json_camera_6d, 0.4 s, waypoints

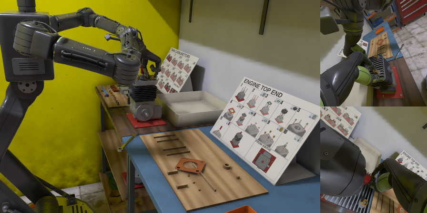R -39 -146 1296, 0 90 43, 93 -16 32, 7, tips 15 31 124, 15 63 125, 6 43 74, -10 40 66, -21 39 60. L -129 -167 1335, 2 98 19, -60 -14 79, 8, tips 15 -30 125, 15 -64 126, 6 -43 74, -10 -41 66, -22 -40 59. Base. Camera 559, 4 -94 -35
{"right": {"position": [-0.039, -0.146, 1.296], "rotation": [-0.358, -0.396, 0.846, 0.934, -0.157, 0.322], "gripper": 0.007, "thumb": [0.015, 0.031, 0.124], "index": [0.015, 0.063, 0.125], "middle": [0.006, 0.043, 0.074], "ring": [-0.010, 0.040, 0.066], "little": [-0.021, 0.039, 0.060]}, "left": {"position": [-0.129, -0.167, 1.335], "rotation": [-0.801, 0.126, -0.585, -0.598, -0.138, 0.789], "gripper": 0.008, "thumb": [0.015, -0.030, 0.125], "index": [0.015, -0.064, 0.126], "middle": [0.006, -0.043, 0.074], "ring": [-0.010, -0.041, 0.066], "little": [-0.022, -0.040, 0.059]}, "base": [0.000, 0.000, 0.000]}

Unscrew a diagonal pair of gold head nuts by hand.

{"right": {"position": [-0.040, -0.146, 1.295], "rotation": [-0.360, -0.394, 0.846, 0.933, -0.156, 0.325], "gripper": 0.007, "thumb": [0.015, 0.031, 0.124], "index": [0.015, 0.062, 0.126], "middle": [0.006, 0.044, 0.074], "ring": [-0.010, 0.040, 0.066], "little": [-0.021, 0.039, 0.060]}, "left": {"position": [-0.129, -0.167, 1.334], "rotation": [-0.801, 0.127, -0.585, -0.598, -0.138, 0.789], "gripper": 0.008, "thumb": [0.015, -0.030, 0.125], "index": [0.015, -0.063, 0.126], "middle": [0.006, -0.044, 0.074], "ring": [-0.010, -0.041, 0.066], "little": [-0.021, -0.040, 0.059]}, "base": [0.000, 0.000, 0.000]}
